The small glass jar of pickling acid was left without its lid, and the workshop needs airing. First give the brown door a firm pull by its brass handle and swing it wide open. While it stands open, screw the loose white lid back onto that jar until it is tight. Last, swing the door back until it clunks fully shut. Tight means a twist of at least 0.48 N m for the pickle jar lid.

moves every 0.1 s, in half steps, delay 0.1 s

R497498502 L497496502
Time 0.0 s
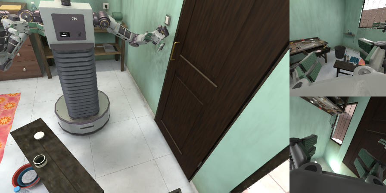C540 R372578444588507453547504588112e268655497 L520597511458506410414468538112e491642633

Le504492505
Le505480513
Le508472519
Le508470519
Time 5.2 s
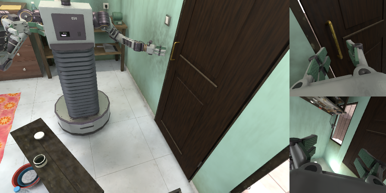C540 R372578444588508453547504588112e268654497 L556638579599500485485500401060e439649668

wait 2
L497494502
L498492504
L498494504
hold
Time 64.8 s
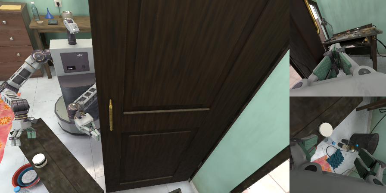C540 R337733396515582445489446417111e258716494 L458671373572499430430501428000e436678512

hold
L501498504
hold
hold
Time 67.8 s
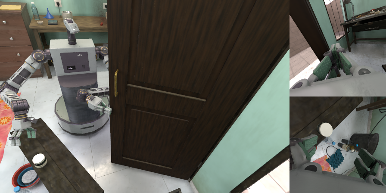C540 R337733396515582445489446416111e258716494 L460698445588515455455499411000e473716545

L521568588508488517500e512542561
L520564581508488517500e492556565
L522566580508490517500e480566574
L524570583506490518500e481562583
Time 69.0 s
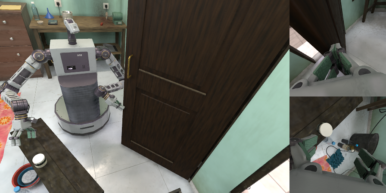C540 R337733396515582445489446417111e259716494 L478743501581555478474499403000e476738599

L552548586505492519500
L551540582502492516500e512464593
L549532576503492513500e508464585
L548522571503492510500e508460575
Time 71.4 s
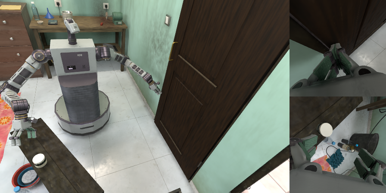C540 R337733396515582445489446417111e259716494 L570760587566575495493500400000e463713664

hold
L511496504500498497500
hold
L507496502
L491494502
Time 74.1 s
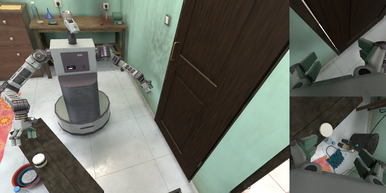C540 R337733396515582445489446417111e259716494 L547757586567574496494500400112e445720666

done
